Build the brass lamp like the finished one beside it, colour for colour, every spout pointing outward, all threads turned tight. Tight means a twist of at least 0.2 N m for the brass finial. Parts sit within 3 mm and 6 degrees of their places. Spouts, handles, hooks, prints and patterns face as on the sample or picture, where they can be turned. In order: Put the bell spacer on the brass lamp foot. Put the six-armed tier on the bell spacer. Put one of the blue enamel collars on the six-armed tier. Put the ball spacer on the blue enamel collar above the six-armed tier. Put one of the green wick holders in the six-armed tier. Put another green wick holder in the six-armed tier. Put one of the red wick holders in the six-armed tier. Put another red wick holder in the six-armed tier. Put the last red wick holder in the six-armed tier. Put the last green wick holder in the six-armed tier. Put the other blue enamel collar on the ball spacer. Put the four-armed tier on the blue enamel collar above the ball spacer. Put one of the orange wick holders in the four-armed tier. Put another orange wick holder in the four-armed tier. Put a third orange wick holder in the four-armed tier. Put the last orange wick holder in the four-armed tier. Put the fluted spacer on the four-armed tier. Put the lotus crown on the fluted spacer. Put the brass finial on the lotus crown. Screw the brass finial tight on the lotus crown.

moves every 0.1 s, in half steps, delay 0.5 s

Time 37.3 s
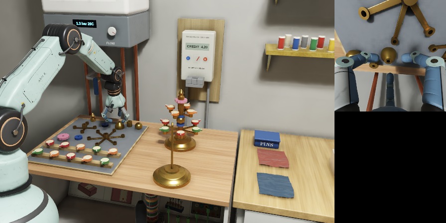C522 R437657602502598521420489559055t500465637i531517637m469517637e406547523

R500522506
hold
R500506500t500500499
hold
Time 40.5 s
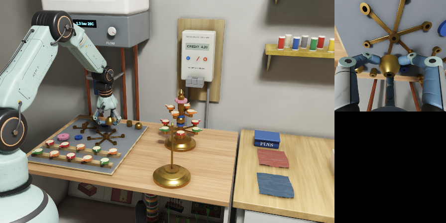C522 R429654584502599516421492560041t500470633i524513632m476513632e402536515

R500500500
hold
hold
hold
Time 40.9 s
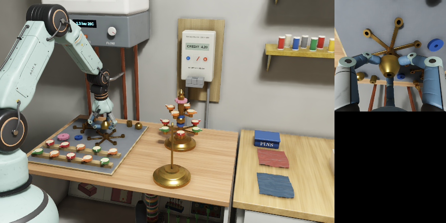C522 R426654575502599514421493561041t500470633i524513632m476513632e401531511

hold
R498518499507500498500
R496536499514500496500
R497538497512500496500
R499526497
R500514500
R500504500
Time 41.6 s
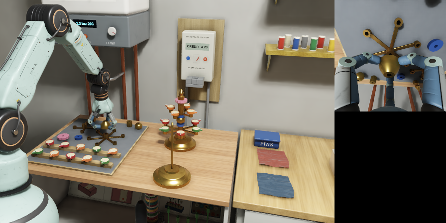C522 R426654575502599514421493561041t500470633i524513632m476513632e401531511

hold
hold
R500500500t500504498i495497498m504497498
Rt500500501i499500500m501500500
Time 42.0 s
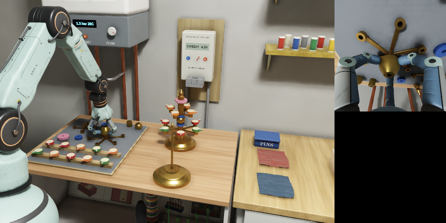C522 R426661575504598521421491560041t500470633i524513632m476513632e401533513

Rt500498500i502501500m498501500
Rt500495501i504502501m496502500
Rt500496501i505503502m495503502
Rt500497502i504503503m496503503
Rt500500501
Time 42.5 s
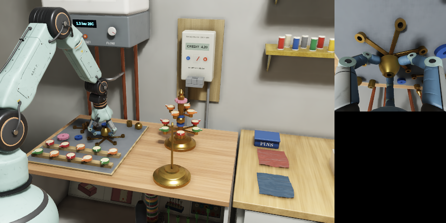C522 R426662575504598521421491560041t500470633i524513632m476513632e401533513

hold
hold
hold
R500482500
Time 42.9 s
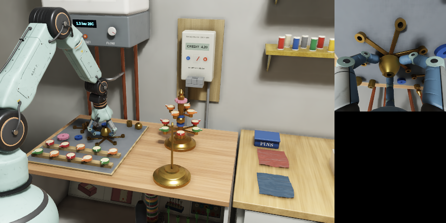C522 R426662575504598521421491560049t500466634i527515633m472515633e401533513

R500466500
R501474498
hold
hold
R499500502
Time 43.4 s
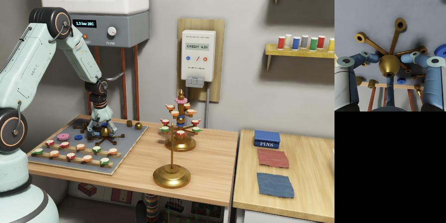C522 R426662575504598521421491560053t500466635i530517635m470517635e401533513

Rt500508497i495497497m505497497
R501496498503502505500t500514497i490494497m511494497
R504492495504506512500t500512498i490494498
R506490494504508514500t500506500i490494499m510495499
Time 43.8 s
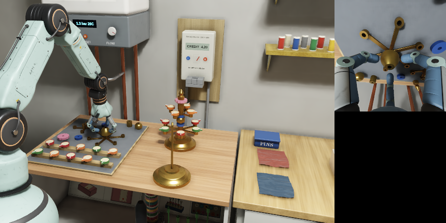C522 R426657575504598521421491560053t500466635i530517635m470517635e400530510

R506490496504508514500t500504500i495497500m505497500
R504490495506508515500i499500500m501500500
R504490495506508515500t500505498i497499497m503498497
R506490496506508515500t500501500i498499500m501499500
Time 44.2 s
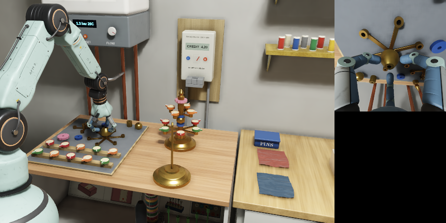C522 R426657575503598521421489560042t500472633i526515633m474515634e401530510

R506490496504506514500t500501498i494497497m505497497
R504490495504506514500t500498501i501500501m499501501
R504490495504506512500t500503499i497498498m503498498
R504492495504506512500t500500502i502501502m499501502
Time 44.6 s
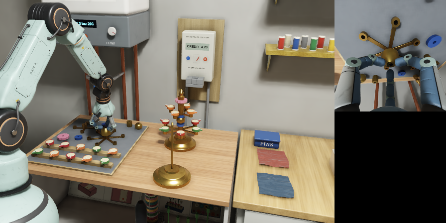C522 R427655574494597525426479564024t500480633i518510633m482510633e403529508

R503492497502506513500t500500501
R505492497502506513500
R506490496503508511500t500499500
R504490495503508511500
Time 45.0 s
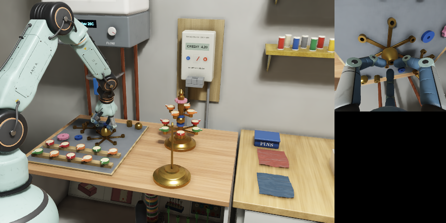C522 R427652573485595529433469567018t500482631i514508631m485508631e406529506

R501492496504506512500
R503496499
R503498499501500504500
R500500500499500502500
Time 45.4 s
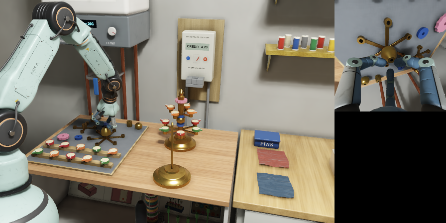C522 R428650573478592532439461569020t500482633i516509633m485509633e408529505

hold
Ri494496502m506496502
Ri509505505m491505505
Ri513507506m487507506
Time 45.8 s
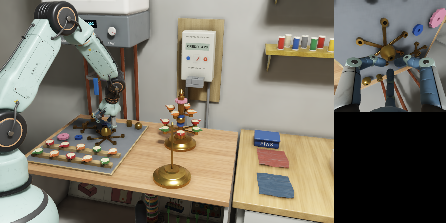C522 R429648572473589535445455571021t500482633i516509633m484509633e410529504

Ri513508506m487507506
Ri511506504m489506504
Ri507504504m492505504
Ri507504503m493504503
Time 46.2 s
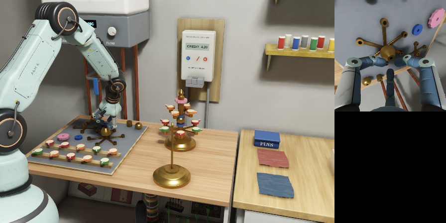C522 R429648572472589535446455571020t500482633i515509633m485509633e410529504

Ri505503503m495503503
Ri505503503m495503503
Ri504503503m496503503
Ri504503502m496503502
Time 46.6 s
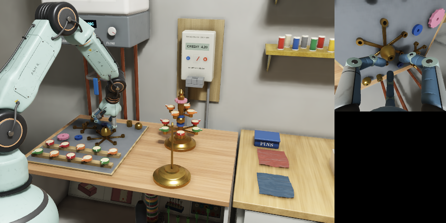C522 R429648572472589535446455571038t500482632i527516640m473515640e410529504

hold
hold
R500520500
R499542502
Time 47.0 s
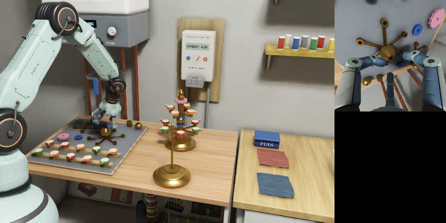C522 R429648572472589535446455571050t500482633i535520644m465520644e410529504

R499552502502500501500
R499550504
R497538503502500501500
R494524506
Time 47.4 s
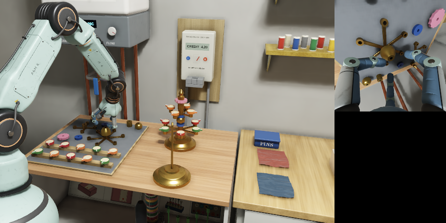C522 R429648572472589535446455571056t500482633i538523646m462522646e410529504

R496512505
hold
hold
hold
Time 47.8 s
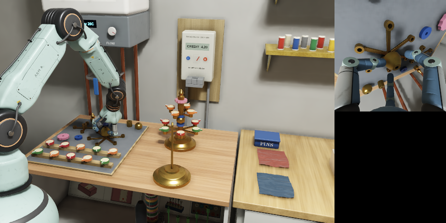C522 R429658573472589536446454570056t500482633i538523646m462523646e413534508

Ri492495501m508495501
hold
Ri491495501m509495501
Ri491494500m509494500
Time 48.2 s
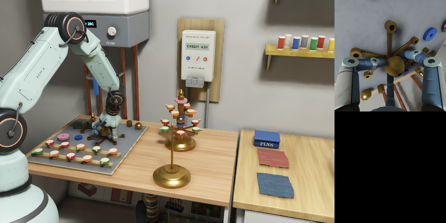C522 R428662574472589536446454570056t500482632i538523646m462523646e414537510

Ri490494499m510494499
Ri490494499m510494499
Ri489494498m511494498
Ri489495498m511495498
Rm511496498
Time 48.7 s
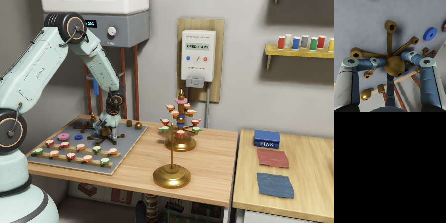C522 R428662574472589536446454570043t500482633i530518647m470518647e414536510

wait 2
R501482498498502499500
R501460496497506501500
R507432492496514501500
R516416482494520498500
R529410470492524497500
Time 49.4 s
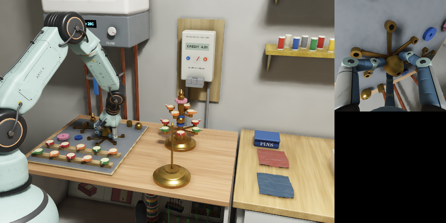C522 R428661574472589537446454570039t500481633i528514648m472514648e414536510

R541418455490528499500
R553430442490534499500
R560444436492538497500
R561456432492540497500
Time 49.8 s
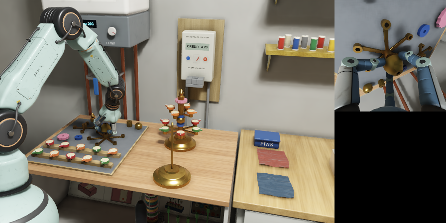C522 R428654573473589536450455574039t500480633i528513649m472514649e411531506

R563462431492542497500
R561466432493544496500
R560468434495546496500
R556470439497544497500
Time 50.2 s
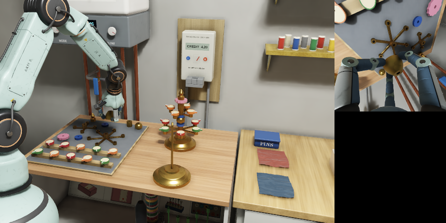C522 R437636563482592535466461585039t500480633i528513649m472514649e406520494

R556470439497544495500
R557470437499546496500
R557468437502544494500
R560468434502544494500
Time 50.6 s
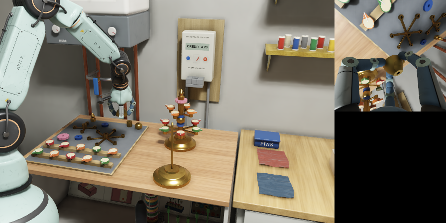C522 R451628548495594534494465594039t500480633i528513649m472514649e403514484

R563466431504546495500
R564466429506542496500
R566464427506538494500
R566464429506534494500
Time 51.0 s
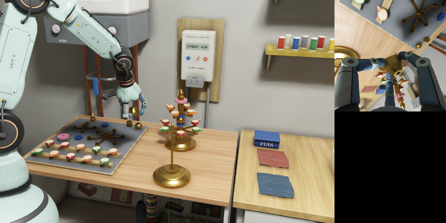C522 R463621535509594533524466591039t500480633i528513649m472514649e400510477

R566464429506532496500
R560468434506526496500
R553472444506520496500
R541478455503516497500
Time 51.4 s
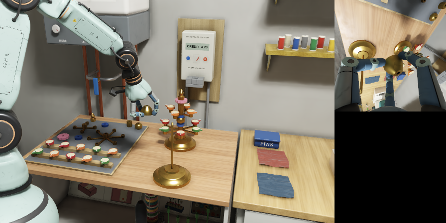C522 R477614520522593531551462577039t500480633i528513649m472514649e397508471

R530484468503510499500
R516492482
R506498494501502498500
hold
